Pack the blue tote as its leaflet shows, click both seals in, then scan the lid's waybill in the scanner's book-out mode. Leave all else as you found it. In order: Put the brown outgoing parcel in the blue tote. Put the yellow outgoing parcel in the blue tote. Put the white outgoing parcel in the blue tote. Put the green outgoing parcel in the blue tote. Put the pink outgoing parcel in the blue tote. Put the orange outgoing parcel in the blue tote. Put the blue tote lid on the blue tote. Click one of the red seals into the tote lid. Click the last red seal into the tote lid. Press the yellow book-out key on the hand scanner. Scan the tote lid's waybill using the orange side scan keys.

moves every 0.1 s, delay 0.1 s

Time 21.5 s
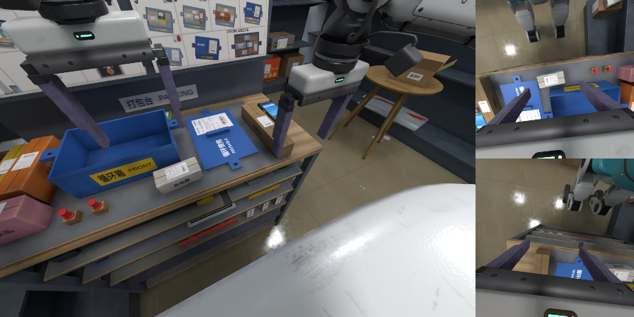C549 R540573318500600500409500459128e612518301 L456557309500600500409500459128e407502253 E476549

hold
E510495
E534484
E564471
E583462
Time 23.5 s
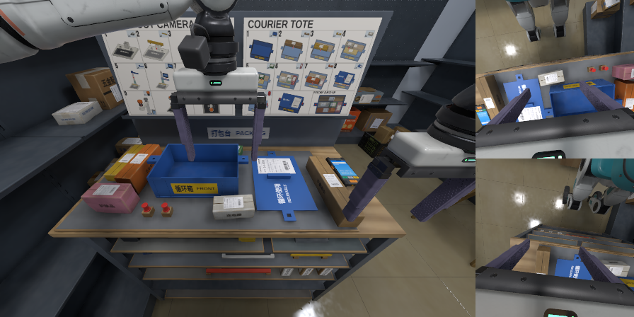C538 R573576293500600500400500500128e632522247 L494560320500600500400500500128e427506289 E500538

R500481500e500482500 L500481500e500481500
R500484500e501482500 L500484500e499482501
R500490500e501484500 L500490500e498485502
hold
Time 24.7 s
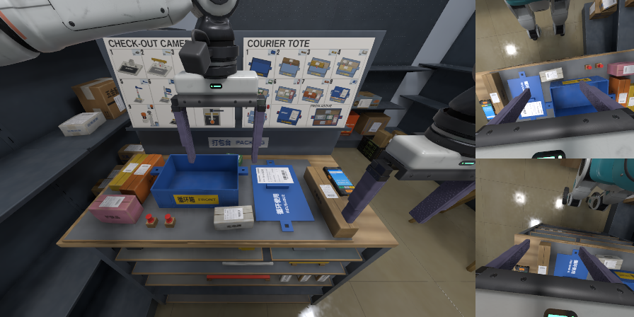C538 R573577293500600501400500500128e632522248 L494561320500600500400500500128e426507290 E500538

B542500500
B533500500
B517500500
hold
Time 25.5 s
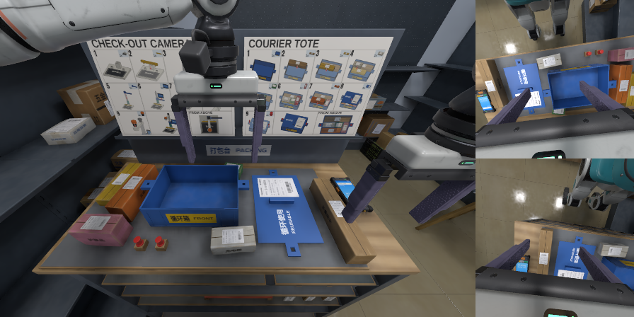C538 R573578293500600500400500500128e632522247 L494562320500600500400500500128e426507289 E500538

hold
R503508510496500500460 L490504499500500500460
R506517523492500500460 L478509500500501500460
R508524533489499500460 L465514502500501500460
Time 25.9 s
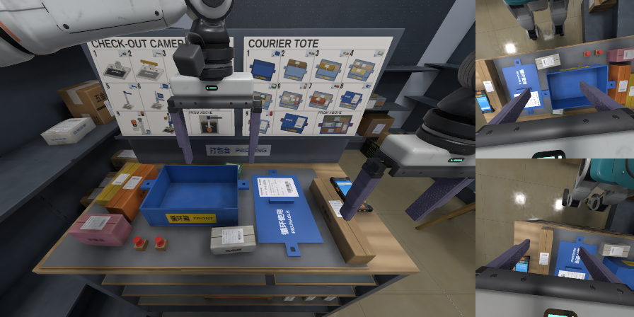C538 R575581298500600494400500500120e630522252 L489563320500600500400500501115e421508289 E500538

R509528538488499500467 L457516501500501500472
R510530539487500499500 L454517500e460512488
R511530540487500499500 L454518499499501500500e461512485
R511529540488499500500 L455518500e464513484
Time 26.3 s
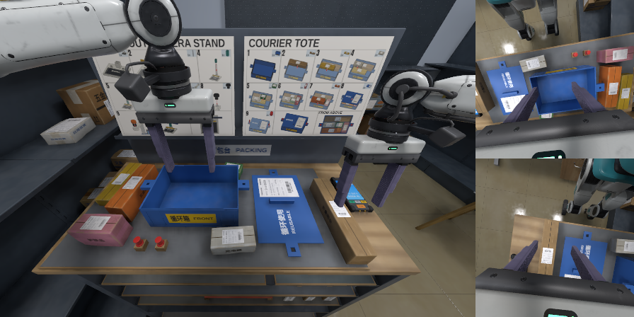C538 R579594315500596473400500500087e619523270 L469571320501600500400501502087e404514283 E500538

R510528538489499500500 L455517500500501501500
R507527529492500499500 L455517500500501501500
R504525518495500499500 L454517500499501500500
R502515509498499499500 L453518499499501500500
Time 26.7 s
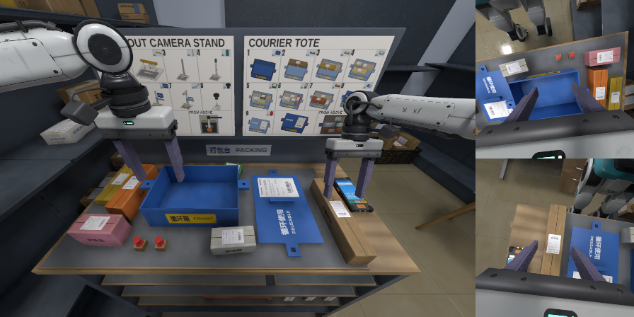C538 R582606328500591459400500499087e606531285 L449579320501600500400501504087e389521275 E500538

R501505503 L453518499500501501500
L454517499500501501500e477512476
Re500496499 L454517500500501501500e479511476
L455517501500501501500e481514477
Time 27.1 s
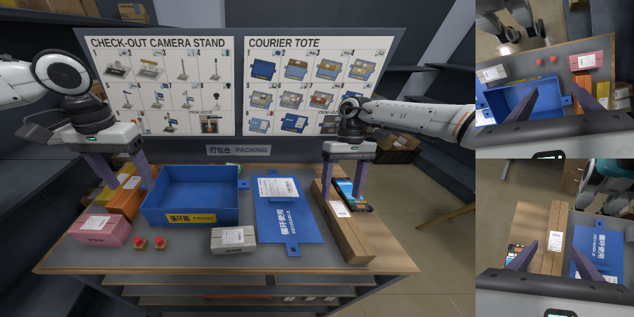C538 R583607328501591459400500499087e605531285 L428587320500600500400500506087e378528264 E500538

L457517500500501500500e484513478
L467513500500501500500
L478508500
L489504500
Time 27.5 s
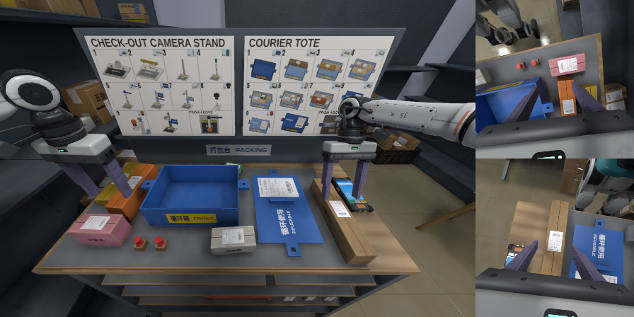C538 R583607328501591460400500499087e605531285 L413592320501600500400501507087e373532257 E500538

hold
hold
hold
hold
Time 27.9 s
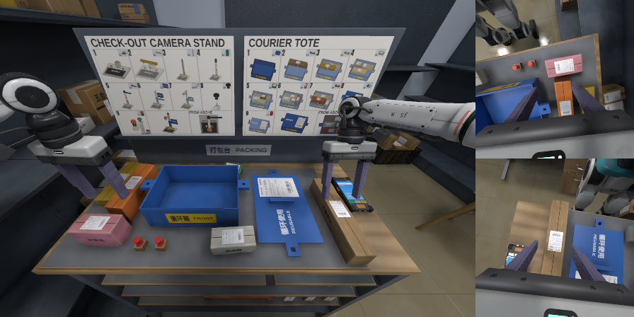C538 R583607328501591460400500499087e605531285 L412593320500600500400500507087e372533257 E500538

R499507497
R499515494
R500518493
R500518492
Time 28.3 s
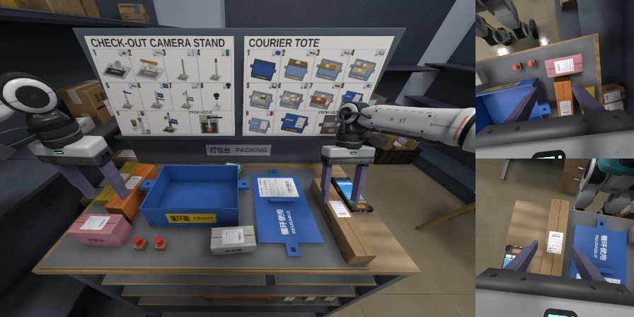C538 R582612326501591459400500499087e606533285 L413593320500600500400500507087e372532257 E500538

R500518492
R500516493
R500510496
hold
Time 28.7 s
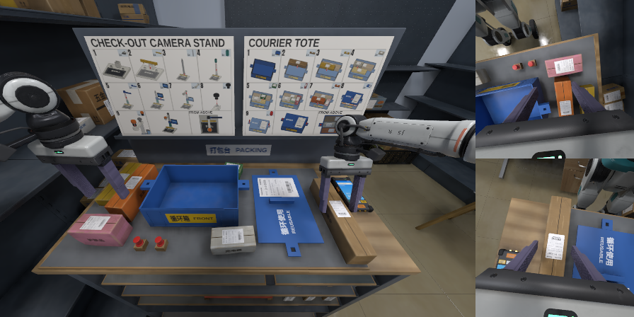C538 R582619323501591459400500499087e608535284 L413593320500600500400500507087e372532257 E500538

hold
R500499500500500500460
R500500500500500500460
R500500500500500500460
R500500500500500500460
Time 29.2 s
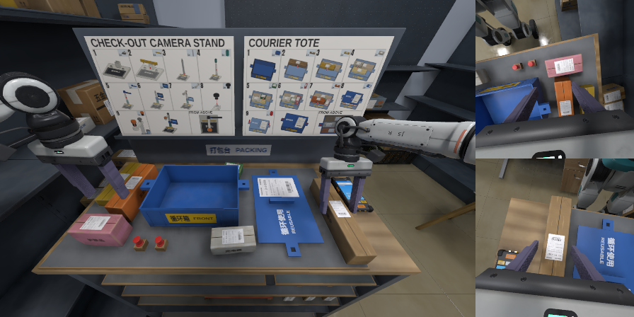C538 R582619323501591459400500499064e608535284 L413593320500600500400500507087e372532257 E500538

R500500500500500500460
R500500500500500500490
R500500500500500500490
R500500500500500500490
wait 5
R492488502501503500500
R483477504501506500500
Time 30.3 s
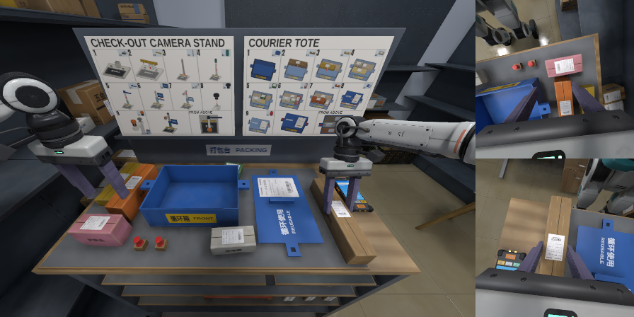C538 R582618323501591459400501499059e608535283 L413593320500600500400500507087e372532257 E500538

R473472506502510499500e492484503
R464473508502513499500e488484505
R459474509502515499500e486487506
R455475510502517499500e484489507
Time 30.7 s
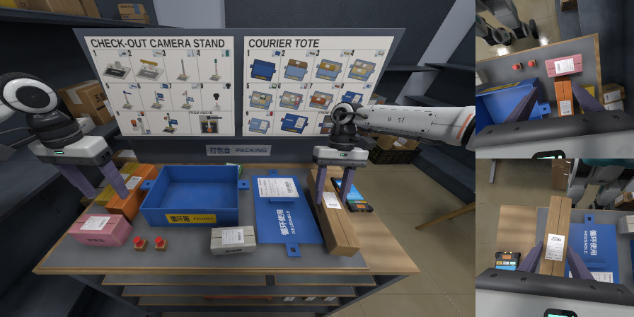C538 R569607326495593463401502516059e604529286 L413593320500600500400500507087e372533257 E500538

R454474511502518500500e482486507
R454474511502518500500e481487507
R454474511502518499500e481489506
R454475510502518499500e479487506
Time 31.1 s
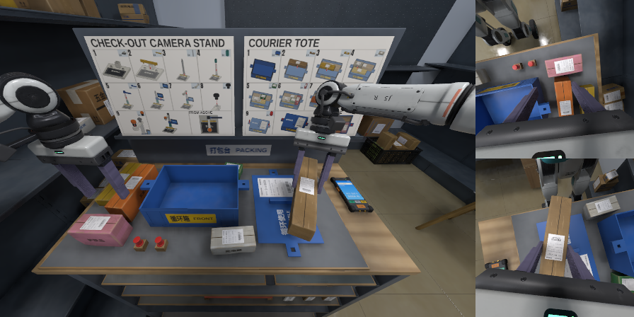C538 R548596331487594468410502543059e595523289 L413593320500600500400500507087e372532257 E500538

R454475511503518500500e478485505
R455476511503517500500e477487504
R456481511502517500500e476491505
R458488510501517500500e476493505
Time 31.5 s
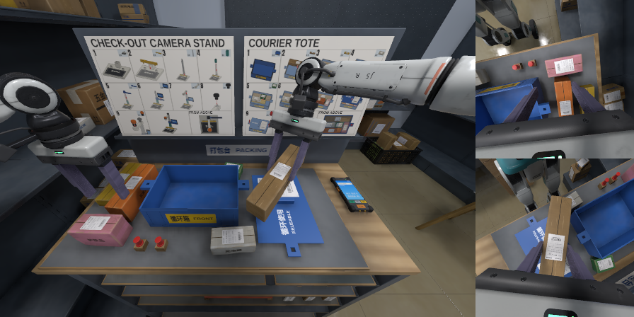C538 R528585336480595477425501566059e584518291 L413593320500600500400500507087e372532257 E500538

R456494511501517501500e475496505
R455498511501517502500e475499505
R456501510500517502500e475502505
R458502510500517502500e475503505
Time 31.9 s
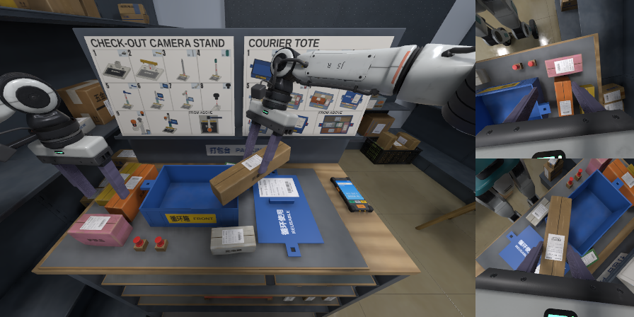C538 R508584341474595483445499584059e573517294 L413593320500600500400500507087e372532257 E500538

R457503510499517503500e474504504
R455503511499517504500e472505503
R455503511499517504500
R455502511499518503500
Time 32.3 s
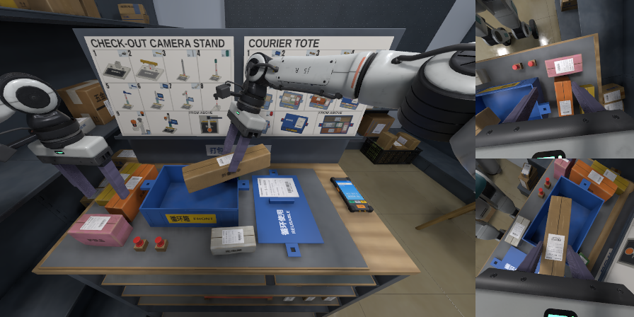C538 R489586345466594490469499595059e559520296 L413593320500600500400500507087e372533257 E500538

R455502511499518503500
R457504511500517503500
R467508509500513503500
R480511506500508502500
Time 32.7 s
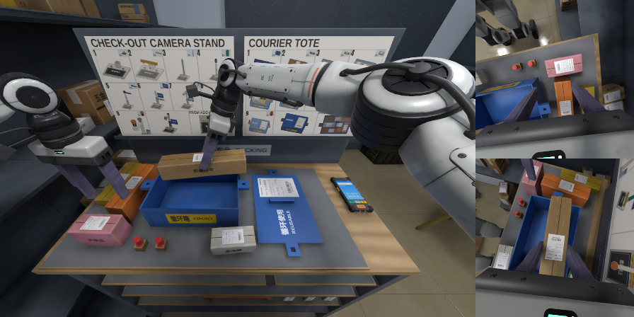C538 R470588350461592498495500600059e545524295 L413593320500600500400500507087e373532257 E500538

R492507504
hold
hold
hold
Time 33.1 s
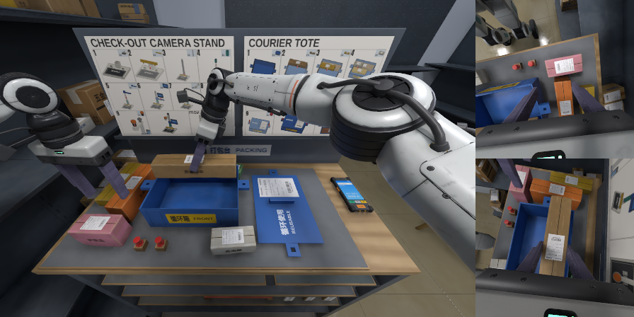C538 R466590351460591500500500600059e543526295 L413593320500600500400500507087e372532257 E500538

hold
R500508499
R500517498
R500524499500500501500
R500528500
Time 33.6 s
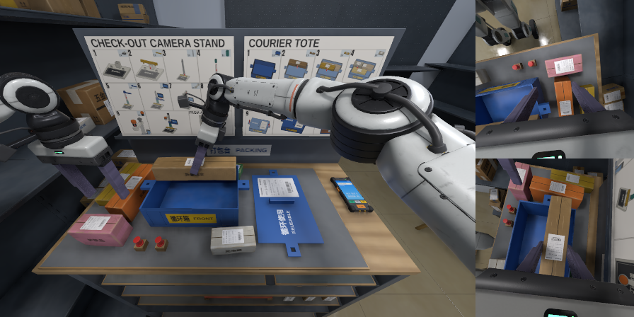C538 R466596351459591500500500600059e545529296 L413593320500600500400500507087e372532257 E500538

R500530500
R500530499
R500527499
R501523500
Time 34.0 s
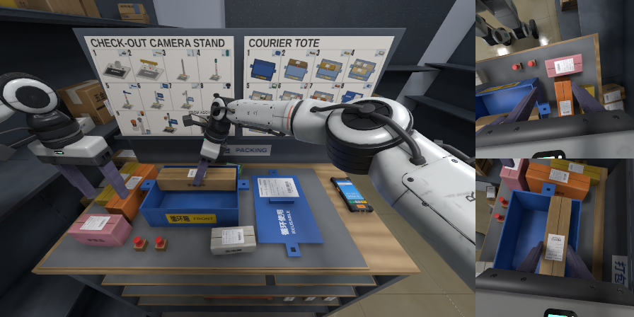C538 R466609351459591500500500600059e545536297 L413593320500600500400500507087e372532257 E500538

R501518500
R500515500500500500510
R500508500500500500507
R500502500
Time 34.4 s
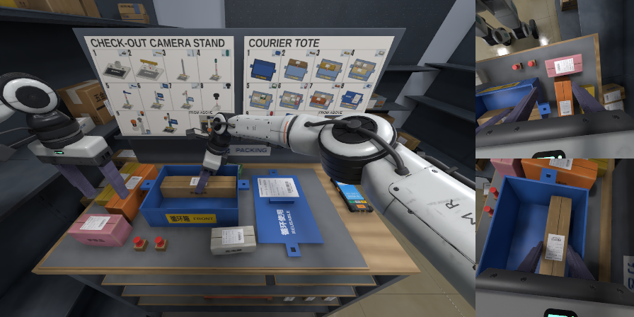C538 R466617351459591500500500600060e544540298 L413593320500600500400500507087e372532257 E500538

hold
hold
hold
hold
